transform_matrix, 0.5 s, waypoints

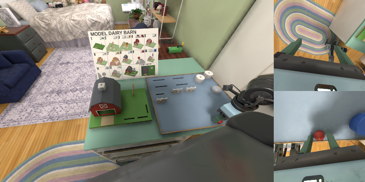R 265 -464 31, -1 0 -100, 0 -100 0, 46. L 403 397 205, 0 0 -100, 0 -100 0, 110. Base. Head -18 50. Camera 197 -24 478, 61 -20 -77, -31 -95 0
right matrix: 1.000 -0.004 -0.006 0.265 -0.005 -1.000 -0.001 -0.464 -0.006 0.001 -1.000 0.031; gripper: 0.046
left matrix: 1.000 0.001 -0.001 0.403 0.001 -1.000 -0.002 0.397 -0.001 0.002 -1.000 0.205; gripper: 0.110
base: 0.000 0.000 0.000
head: -0.314 0.872

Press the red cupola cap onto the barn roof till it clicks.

right matrix: 1.000 -0.004 0.003 0.265 -0.004 -1.000 -0.004 -0.464 0.003 0.004 -1.000 0.025; gripper: 0.022
